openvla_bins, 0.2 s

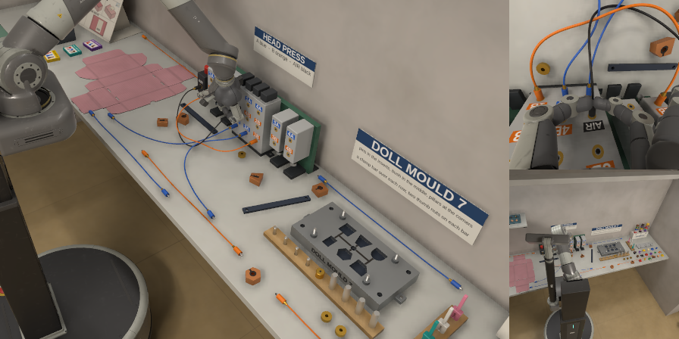R -91 -189 1721, 1 54 84, -61 -66 43, 0, tips 0 -14 160, 30 126 155, 0 8 162, -30 126 156. Base. Camera 1107, 6 -75 -66

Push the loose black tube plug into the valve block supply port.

131 127 130 128 128 128 0 128 128 128 128 128 128 128 128 128 128 128 128 128 128 128
